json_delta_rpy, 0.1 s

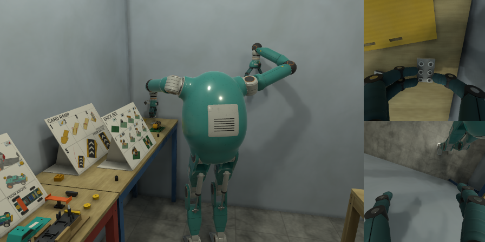R 294 -414 380, 0 1 -100, 0 100 1, 126, tips 0 -75 146, 12 74 147, -12 74 147. L 635 317 34, 0 1 -100, 92 -40 0, 25, tips 0 23 130, 12 -19 131, -12 -19 131. Base. Camera -1527 498 568, 95 -19 -26, -19 -98 2

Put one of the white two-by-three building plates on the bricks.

{"left": {"position": {"x": -8.4, "y": -2.4, "z": 2.5}, "grip": 0.08}}
